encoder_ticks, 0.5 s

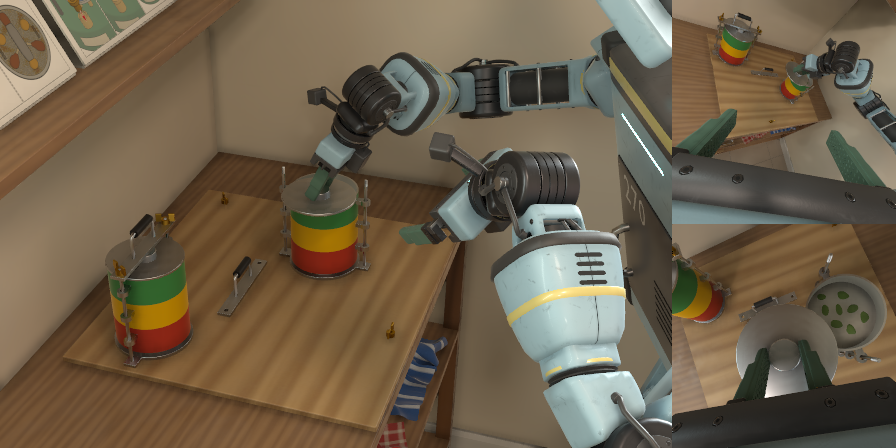R joints 67 48 -48 108 -136 101 71, 527 -334 236, 39 -23 -89, -51 -86 0, 36. L joints 77 44 -39 132 84 -71 -139, 390 71 438, 33 -77 -55, -71 -59 38, 110. Torso joints 496. Base. Camera 581 1141 1074, -5 -85 -53, -100 6 0
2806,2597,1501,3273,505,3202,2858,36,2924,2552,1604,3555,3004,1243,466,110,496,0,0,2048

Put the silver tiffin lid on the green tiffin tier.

2754,2738,1544,3332,559,3188,2925,0,2921,2553,1603,3554,3003,1244,464,110,497,0,0,2048
